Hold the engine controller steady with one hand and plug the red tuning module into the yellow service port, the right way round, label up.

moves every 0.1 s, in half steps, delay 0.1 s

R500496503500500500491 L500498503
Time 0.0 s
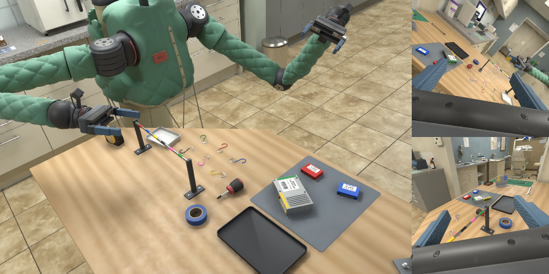C536 R436630448596507474475483405110e268621514 L587616523446507416421461547110e580708641

R507494501504500496500
R520488500510498490482
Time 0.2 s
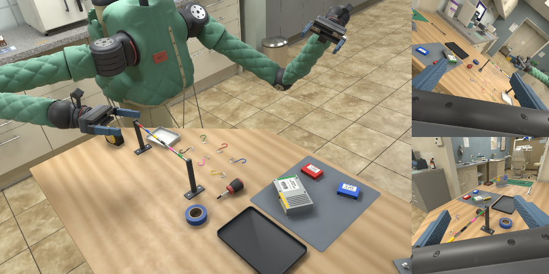C536 R437630448596506474475484404101e268622513 L587616523446507416421461547110e580708641

R534482496515498484500
R542480493519498480500
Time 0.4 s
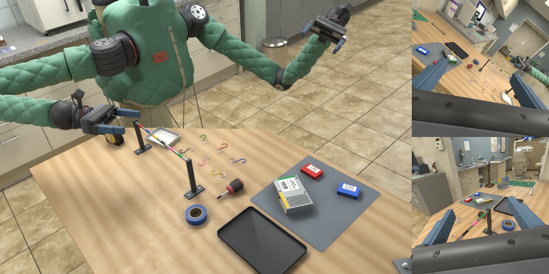C536 R440628447597503475475490404092e270626509 L587616523446507416421461547110e580708641

R547480495521500478490
R549480495522500480500
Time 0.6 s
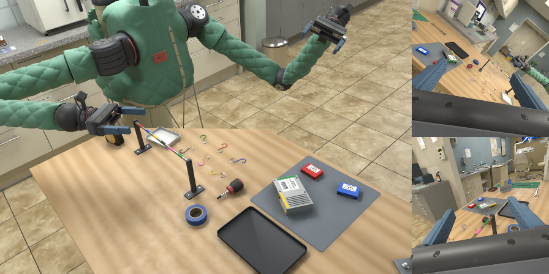C536 R444627446597497475475500403082e273632504 L587616522446507416421461547110e580708641

R551480496524500481500
R554482493525504483491
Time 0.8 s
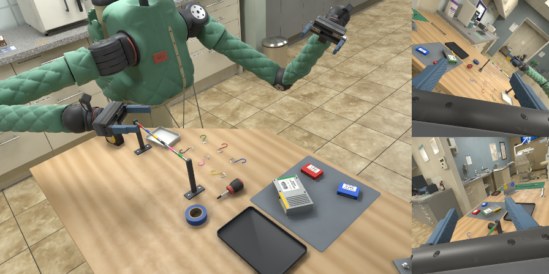C536 R448625445597494475475507403082e275635501 L587616523446507416421461547110e580708641

R566482492529506481500
R578484489532510481500
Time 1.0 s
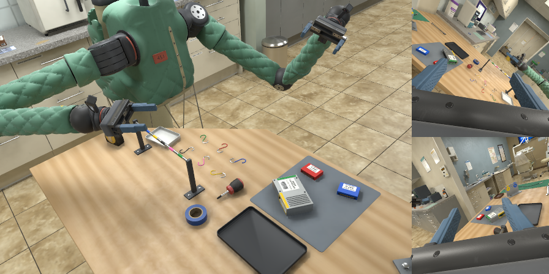C536 R454624444596490473475518405073e279638495 L587616523446507416421461547110e580708641

R586488488535512484500
R587494490535516489500
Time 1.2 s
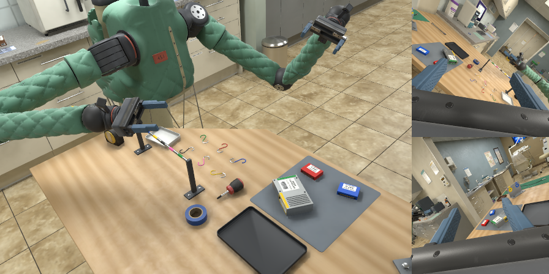C536 R465623442593487467473534410073e290638482 L587616523446507416421461547110e580708641

R590498493534518494500
R589504494532522498500
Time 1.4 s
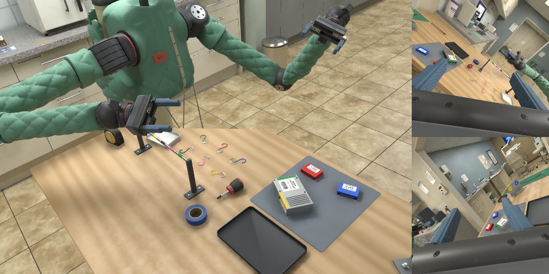C536 R474623441591489460468546417073e299631472 L587616522446507416421461547110e580708641

R589510494533524504500
R588516495531524508500 L499496504
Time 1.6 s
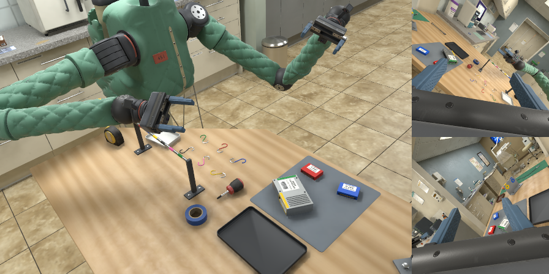C536 R483624439587495452462555425073e309623463 L587616523446507416421461547110e580708641

R586520497530526512500
R579522498529526514500
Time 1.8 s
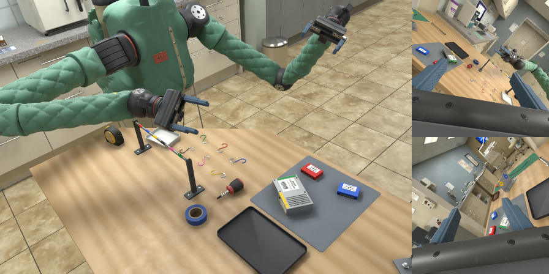C536 R490626439584501446456560433073e316619458 L587616523446507416421461547110e580708641

R575524500527526515500
R572528500524526518500e643428452
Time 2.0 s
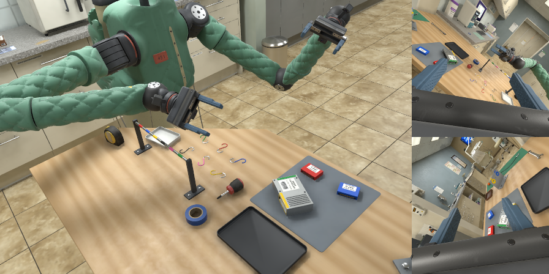C536 R499629438578511439447564444073e328612452 L587616523446507416421461547110e580708641

R569530503523528519500
R568530504524528521500
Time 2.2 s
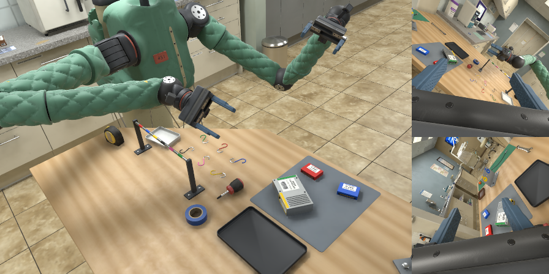C536 R506632438572521434438564454073e341606447 L587616523446507416421461547110e580708641

R565532504523528519500
R562532504522528521500
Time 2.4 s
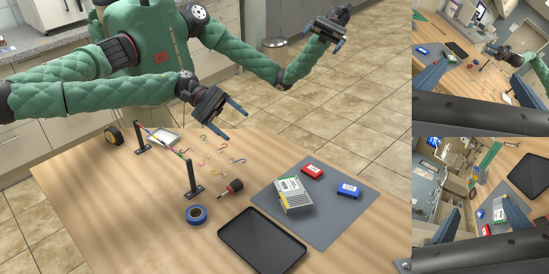C536 R513636438563532429430563466073e355599443 L587616523446507416421461547110e580708641

R561534506522528521500e643454490
R560534507520528522500e637460496
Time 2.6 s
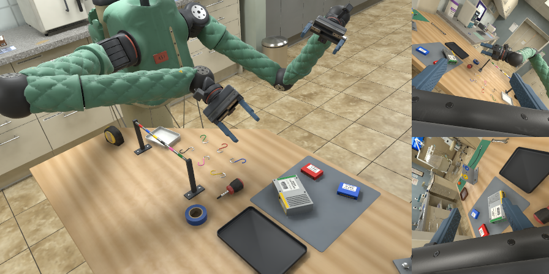C536 R521640438551544426421559481073e375591441 L587616523446507416421461547110e580708641

R558536509520528522500e637470501
R557536507519530521500e636482506
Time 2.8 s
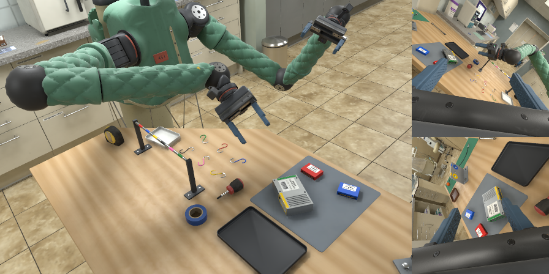C536 R525643438542551425417555490073e381589441 L587616523446507416421461547110e580708641

R555536506519530521500e635490510
R553536509519530521500e629498513
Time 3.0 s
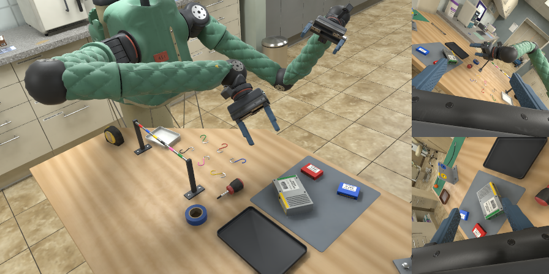C536 R533649438527560425412547506073e401586442 L587616523446507416421461547110e580708641

R551536510517530519500e626506516
R553536512516530518500e628514520
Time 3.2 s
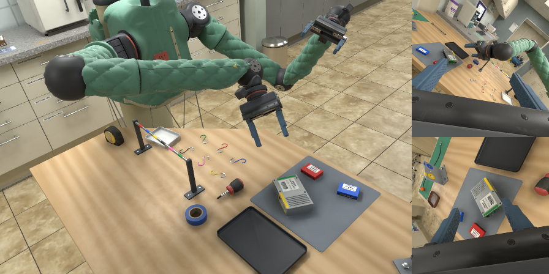C536 R538653439515567427410540519073e412586444 L587616523446507416421461547110e580708641

R554538510517532519500e628516526
R551540510516532518500e627514533
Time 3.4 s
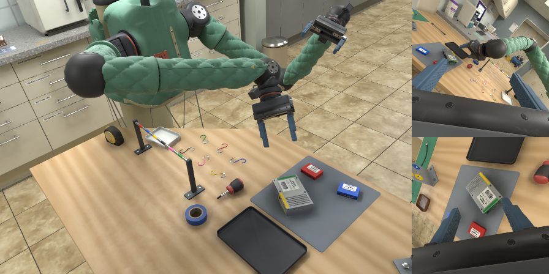C536 R544657440502572430411532531073e424586446 L587616523446507416421461547110e580708641

R550538509514532517500e621518536
R550540512514532517500
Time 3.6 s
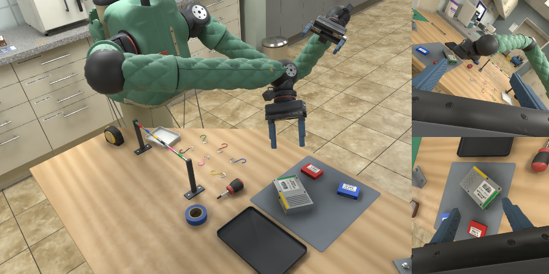C536 R550661441489575435413525543073e436587449 L587616523446507416421461547110e580708641

R548536510514534517500
R548540510512534517500
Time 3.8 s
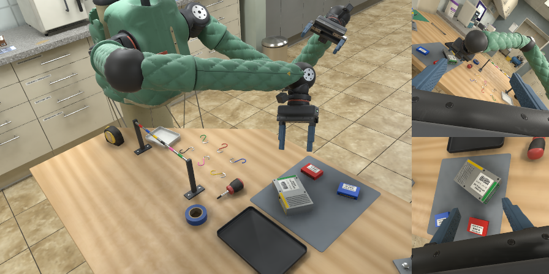C536 R554664442480577439416519551073e441588451 L587616523446507416421461547110e580708641

R551540510510534515500
R548540510509532514500
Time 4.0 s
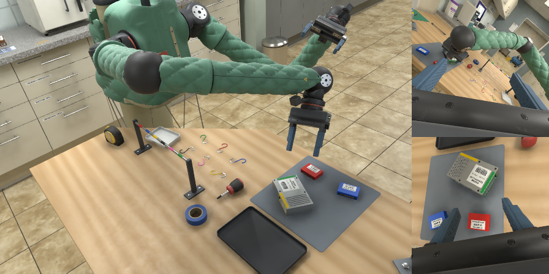C536 R559669443468578446422511562073e452593455 L587616523446507416421461547110e580708641

R541534509509530511500e600552552
R534528508507526510500e587538553
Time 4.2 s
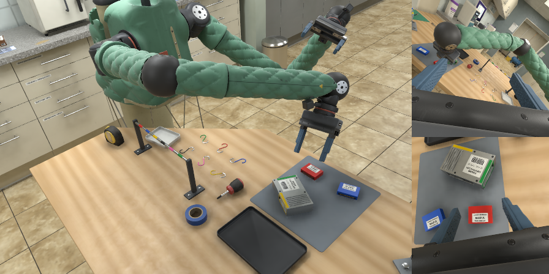C536 R564673444458577453430505571073e462598459 L587616523446507416421461547110e580708641

R526518505504520507500
R516514504501514504500
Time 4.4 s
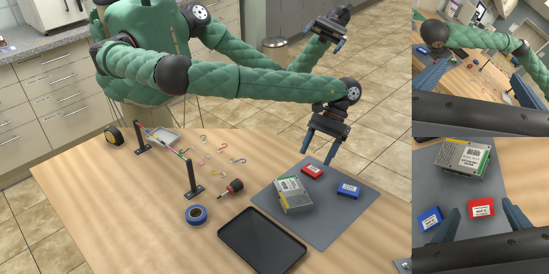C536 R568676444451577459437501577073e469601464 L587616523446507416421461547110e581708641

R506506503
hold
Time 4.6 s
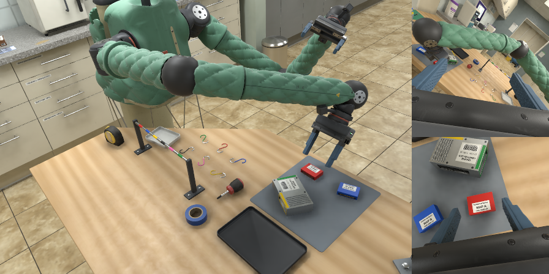C536 R570678445448577462440500580073e473603466 L587616523446507416421461547110e580708641

hold
hold
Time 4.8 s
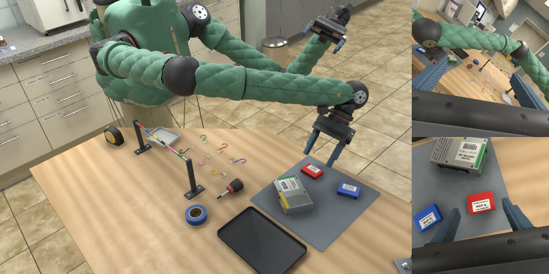C536 R570678445449577461440500580073e474604466 L587616523446507416421461547110e580708641

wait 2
R494496500
R493494499
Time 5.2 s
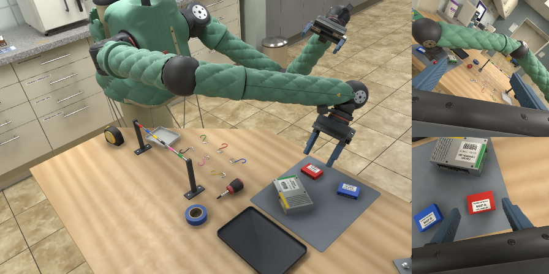C536 R570678445449577461440500580073e474604467 L587616523446507416421461547110e580708641

hold
hold
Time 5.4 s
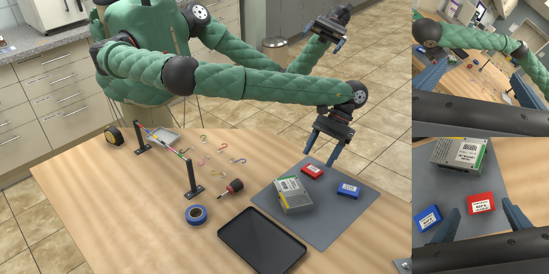C536 R570677445449577461440500580073e474603466 L587616523446507416421461547110e580708641

hold
R494508497
